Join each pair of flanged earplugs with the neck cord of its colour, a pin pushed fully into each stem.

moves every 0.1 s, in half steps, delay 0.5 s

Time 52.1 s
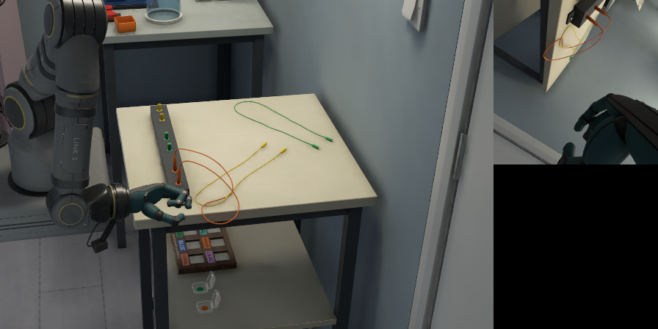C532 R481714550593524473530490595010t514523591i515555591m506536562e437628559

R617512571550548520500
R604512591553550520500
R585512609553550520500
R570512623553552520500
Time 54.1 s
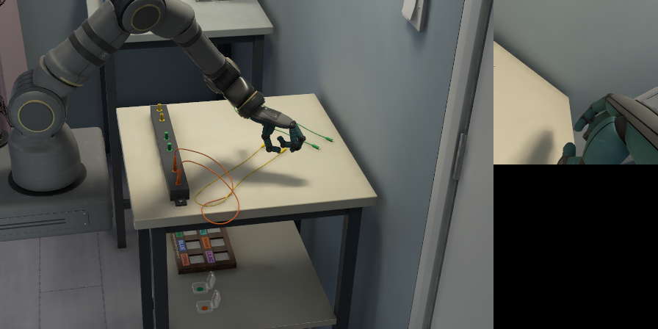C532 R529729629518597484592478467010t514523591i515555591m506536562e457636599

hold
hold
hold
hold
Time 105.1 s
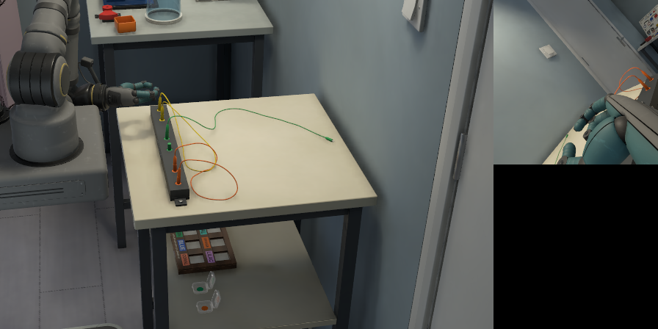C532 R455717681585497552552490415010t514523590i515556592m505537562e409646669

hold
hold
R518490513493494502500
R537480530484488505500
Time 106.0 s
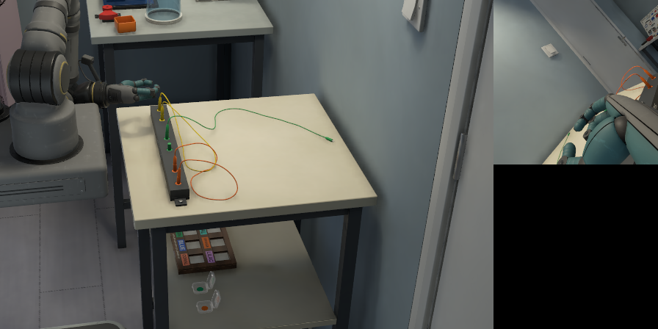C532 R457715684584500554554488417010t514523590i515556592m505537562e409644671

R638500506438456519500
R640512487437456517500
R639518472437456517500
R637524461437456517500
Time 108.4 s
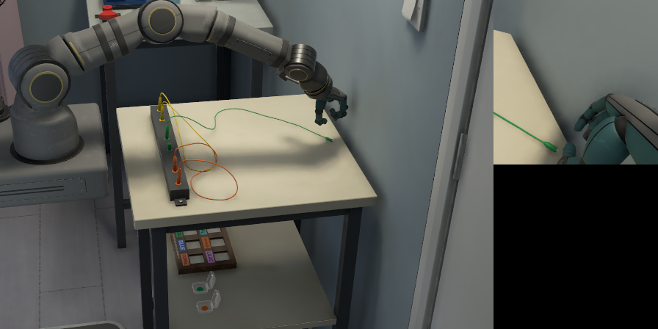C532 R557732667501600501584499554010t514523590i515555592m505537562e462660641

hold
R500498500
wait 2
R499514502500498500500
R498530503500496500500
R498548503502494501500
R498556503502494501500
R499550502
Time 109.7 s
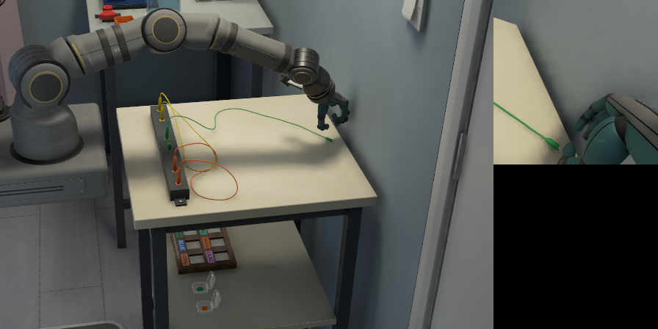C532 R558736668501600498582500557010t514523590i515555592m505537562e463666641

hold
hold
Rt500505500i500495500
hold
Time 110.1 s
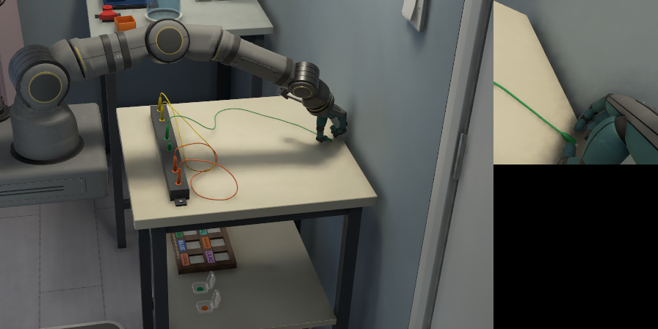C532 R558743668501600499581500559010t514523590i515555592m505537562e465671640

hold
Ri500496501
Ri500496501
Rt500501500i500496501
Rt500503500i500495500
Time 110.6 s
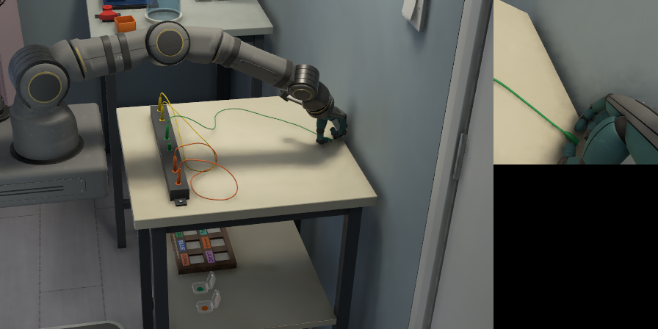C532 R558744668501600499581500559007t514525590i515553591m505537562e465672640

Rt500504500i500495500
Rt500504500
Rt501502499i501498499
Rt502508495i502493495m500500498
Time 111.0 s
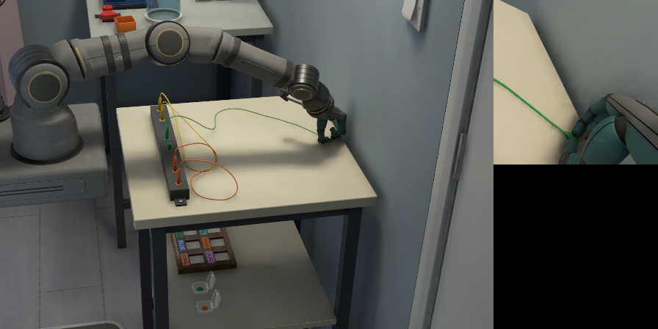C532 R558744668501600499581500559001t514528590i515548592m505537562e465672640

Rt502513491i503488491m500500497
Rt502513492i502487491
Rt502513493i502486491m500500497
Rm500500497
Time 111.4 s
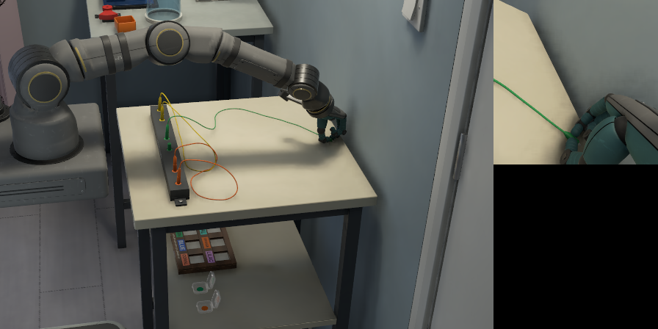C532 R558744668501600499581500559000t514530591i516545592m505537562e465672640

hold
Rm500500497
R500502497
hold
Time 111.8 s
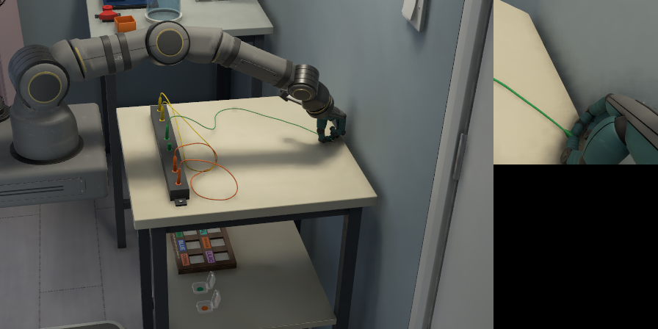C532 R558745668501600499581500559000t515531589i516545591m505537560e465672640

Rm500500498
R500500497
R500492497
R500482497m500501499
R501460498
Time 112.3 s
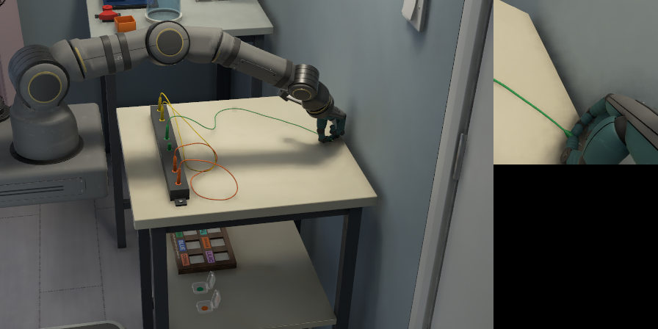C532 R558744668501600499581500559000t515531590i516545591m505537555e465672640

R500440500
R500420500
R498412499
R501412498
R501424498
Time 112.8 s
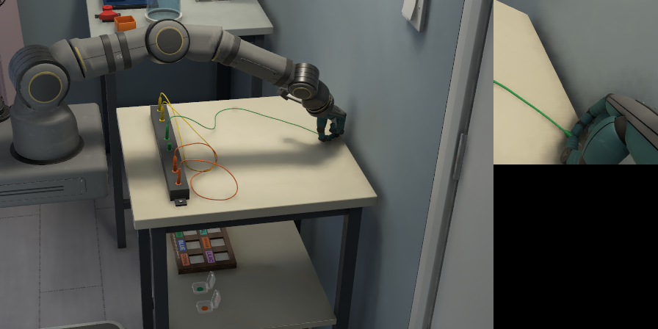C532 R558742668501600499581500559000t515531590i516545592m505538553e465670640

R500450497
hold
hold
hold
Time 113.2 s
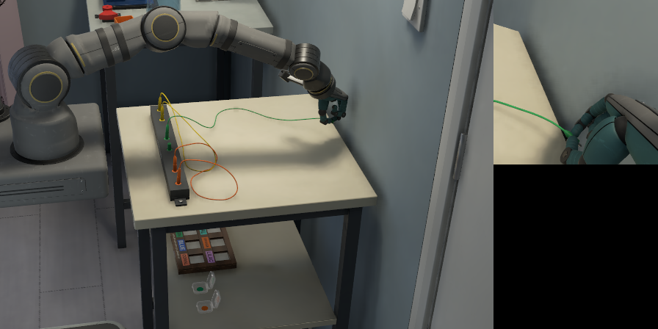C532 R558729668501600499581500559000t515531590i516545592m505538553e463663641

hold
hold
B499500500
B492500500
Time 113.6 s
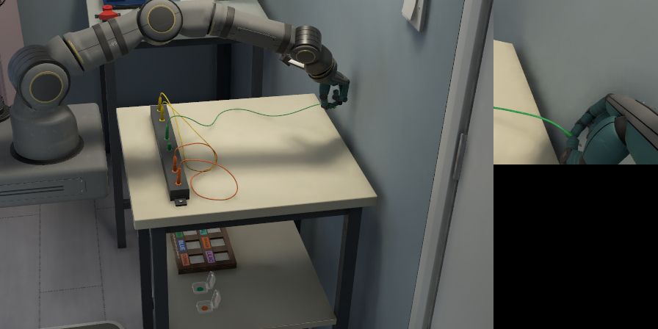C532 R558722668501600499581500559000t515531590i516545592m505538553e462660641

R500498500 B478500500
B461501500
B449501500
B441501501
B440501501
Rt501513493i503486489m500500499 B443501501
B453501500
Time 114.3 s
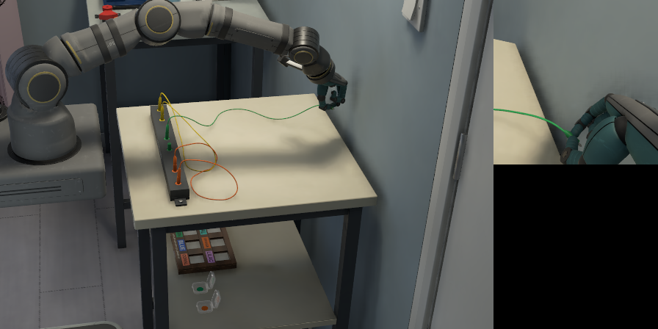C532 R555723668500600499581501559000t515531590i516545592m505538553e458660640

B466500500
B483500500
hold
hold
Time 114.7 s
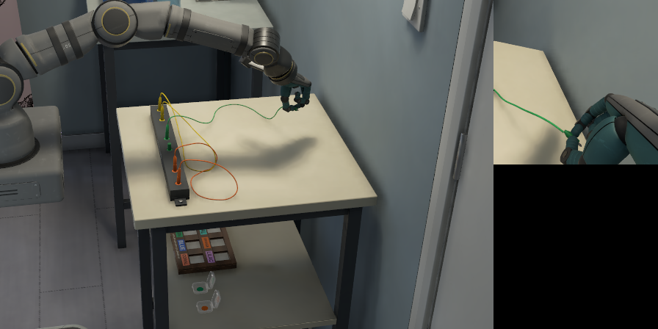C532 R529722663501600499581500559000t515531590i516545592m505538553e431661635

hold
hold
hold
hold
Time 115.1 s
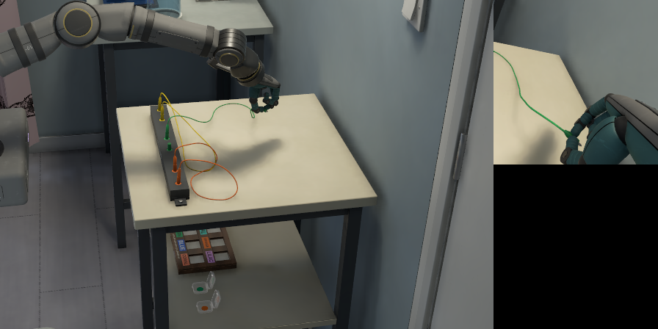C532 R518722661501600499580500559000t515531590i516545592m505538552e422661633

R489498494510508497500
R478496489521516496500
R460492483538526493500
R448492479547532490500
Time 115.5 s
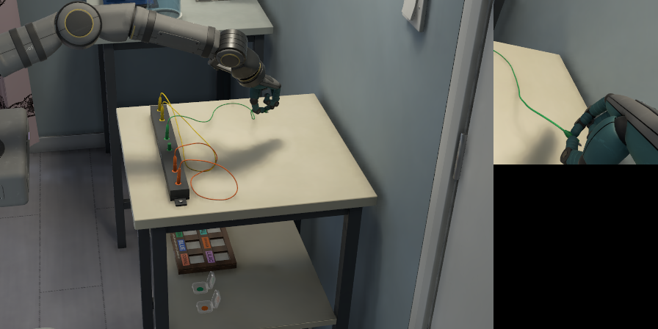C532 R518722661501600499580500559000t515531590i516545592m505538552e422660633

R440492477553538490500
R437494477552540491500
R434496478553540492500
R434498478553540492500
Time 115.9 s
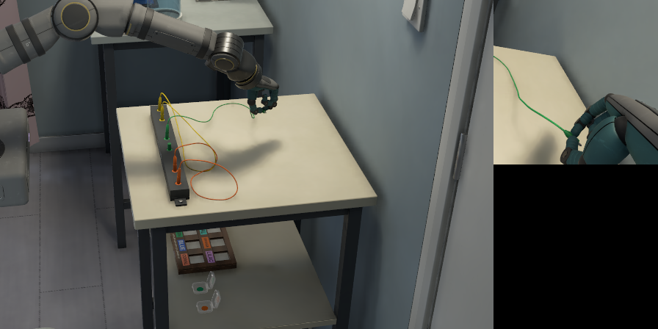C532 R517722660503600505583495555000t515531590i516545592m505538552e421657634

R435496476556542489500
R438494473557544488500
R439494471560546487500
R439494471560546487500
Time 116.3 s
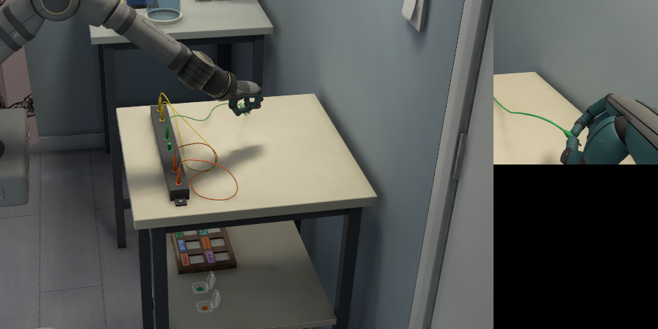C532 R506720658514592537593475528000t515531590i516545592m505538552e414638622

R436496475560544487500
R435496476560544487500e502504514
R437496477560544487500
R437496477560544487500
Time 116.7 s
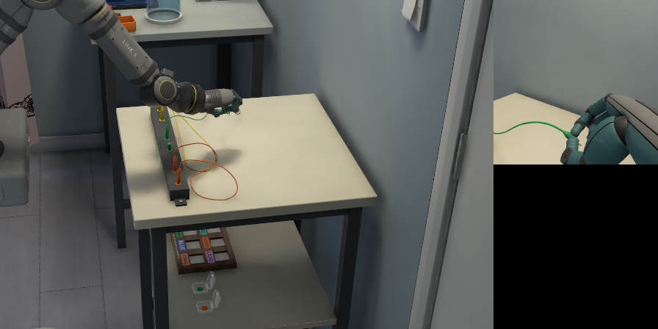C532 R495719655531575559594466495000t514531590i516545592m505538552e409633621

R436496479560544487500
R434496481560544487500
R436494482560544487500
R439494484560542487500
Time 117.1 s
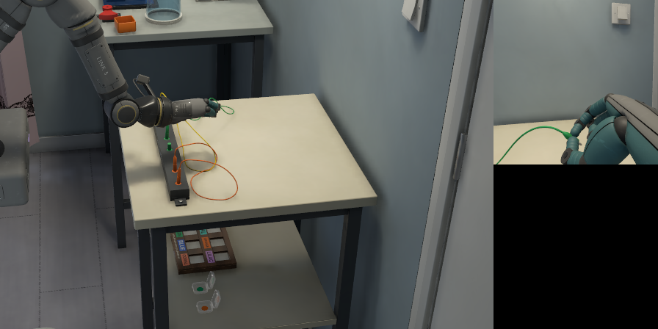C532 R485717651552550570585467459000t514531590i516545592m505538552e408633623

R446496485553538490500
R456496489544530491500
R472498494530520493500
R487498498
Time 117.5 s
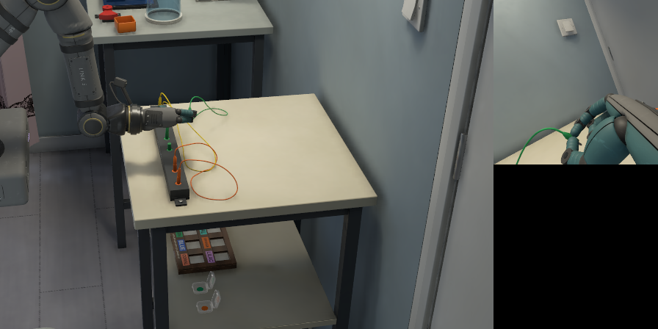C532 R475716647572522566569481430000t514531590i516545592m505538552e411637625

hold
hold
hold
hold
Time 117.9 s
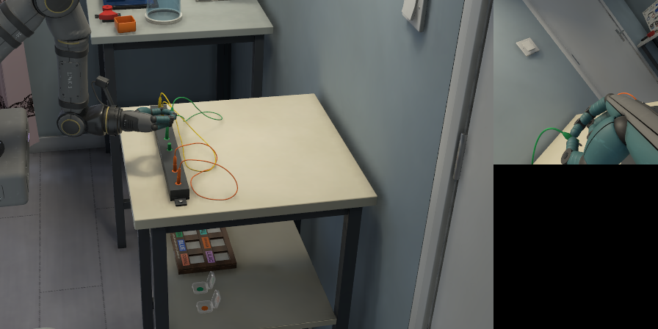C532 R467715644584504555555497417000t514531590i516544591m505538552e413639627

R501500498
hold
Rt504514492
R501500498
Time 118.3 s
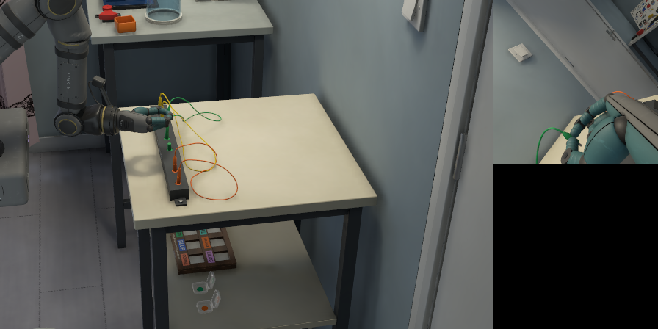C532 R466714644585500553553500415000t514531591i516544591m505538552e414641627

hold
hold
R501500498
R501514498500500497500t504520487i504482485m500500501
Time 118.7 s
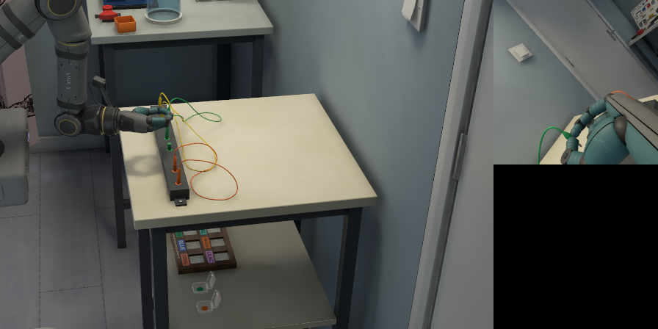C532 R466714644585500553553500415000t514531591i516544591m505538552e414641627

R501538498496500495500t504522485i505481483
R503562500494500491500t504523484i505479482
R503574500491500488500
R503568500493500490500
R501552498i506479481
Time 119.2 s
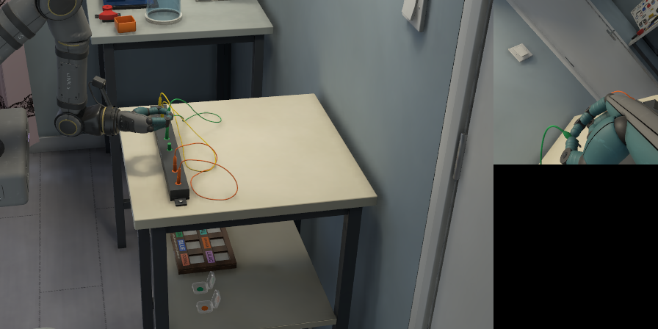C532 R467715644585500553553500415000t515531591i516544591m505538552e414641627

R500530497
R498514499
hold
hold
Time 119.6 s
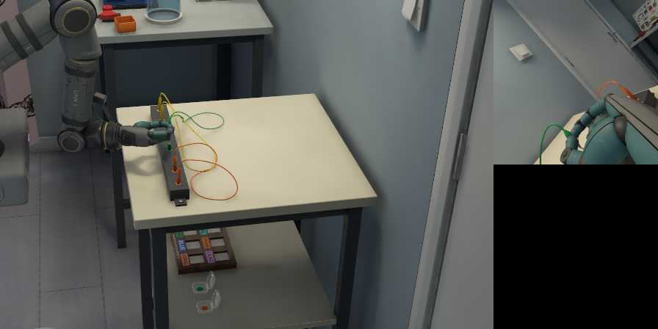C532 R467726644585497553552493415000t515532591i516544592m505538553e421655632

hold
R498498499496500499500
R498500499492500497500
R498502499492500497500
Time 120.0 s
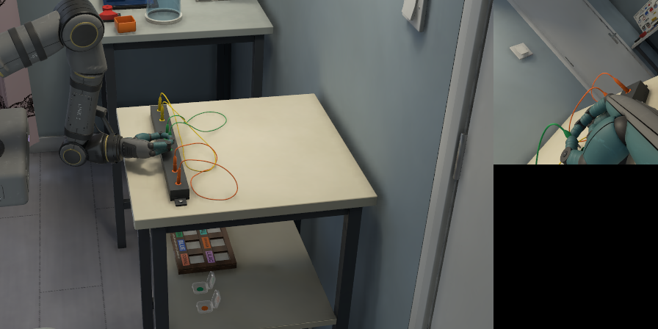C532 R467730644585496553552492415000t515531591i516544592m505538553e422659633

hold
R501504498
R504504498
R504504498
R504504498
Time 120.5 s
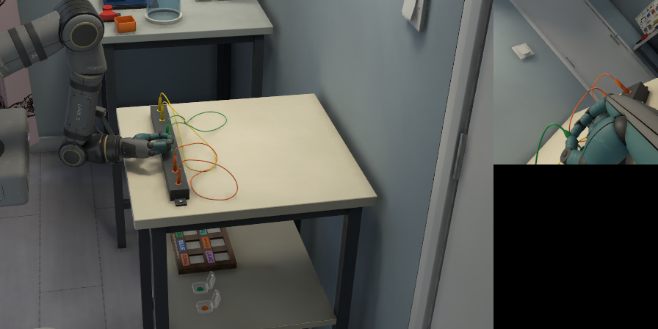C532 R467730644585497553552490415000t515531591i516544592m505538553e422659633

R501508498
R501510498
hold
hold
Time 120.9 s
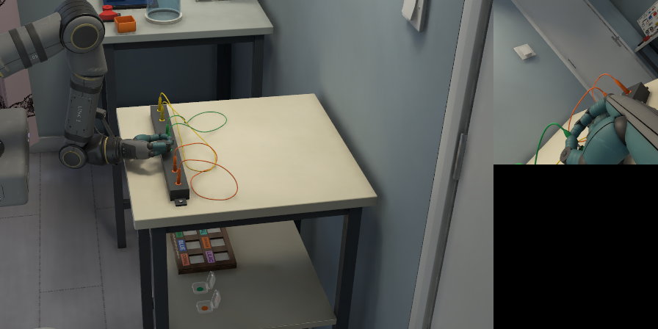C532 R467730644585497553552488415000t515532591i516544592m505538553e423661633

hold
hold
R500508497497500500500
R501510498496500499500
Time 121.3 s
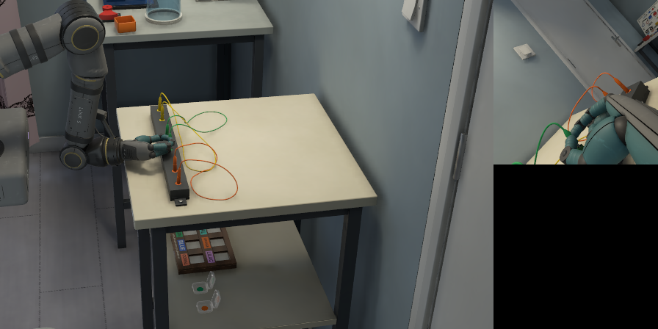C532 R467731644585497553552488415000t516532591i516544592m505538553e423662633

R501514498
R501516498
Rt502523482i505479481m500500499
hold
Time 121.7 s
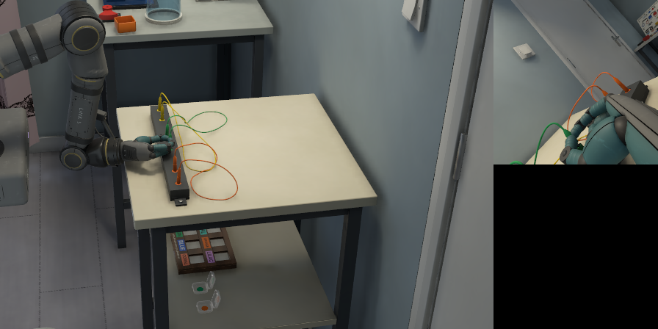C532 R467731644585497553552488416000t516532591i516544592m505538553e423662634

hold
R501504498
R501498498
R501494498
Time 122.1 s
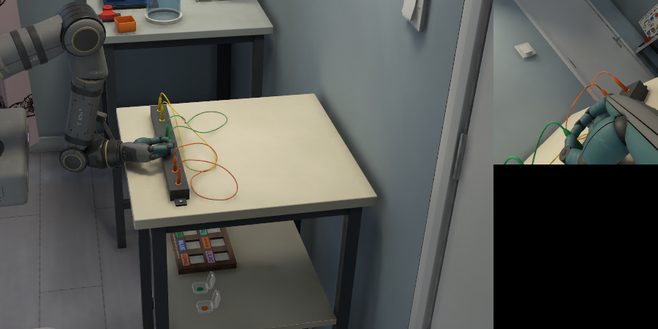C532 R467732644585499553552487416000t517532591i516544592m505538553e423662634

R501492498
R501496498
R501504498500500497500
hold
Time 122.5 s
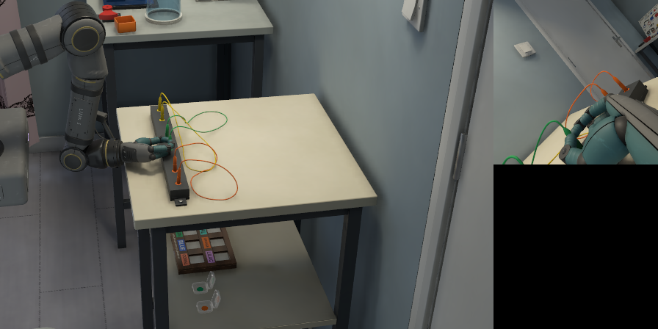C532 R467732644585499553552487416000t517532590i516544592m505538552e423662634

hold
hold
hold
R501502498
